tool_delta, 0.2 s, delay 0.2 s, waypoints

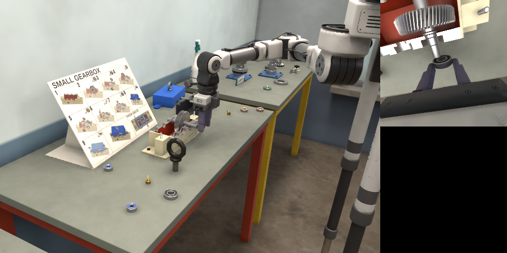R 76 496 1173, -1 100 0, 46 0 89, 39. Base. Camera 569, 2 40 92, 100 -5 0

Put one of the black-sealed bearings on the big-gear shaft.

R502491500500499501498 B499500500
